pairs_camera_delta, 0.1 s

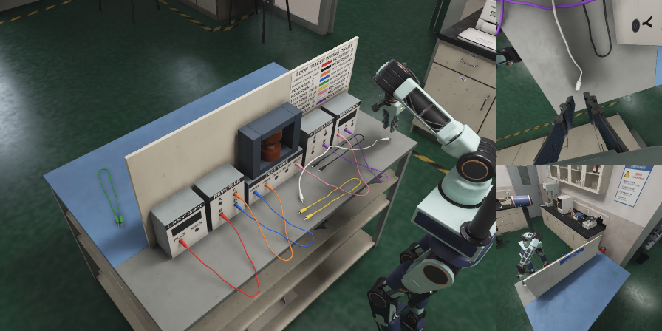R 627 -175 1871, 20 57 80, -61 -56 56, 24. Base. Camera 2096, 0 -71 -70

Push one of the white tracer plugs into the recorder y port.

position x=+0 y=+9 z=+7 rotation rx=-0.5 ry=+4.6 rz=+4.6 | base forward=+0 left=+0 turn_left=+0.0
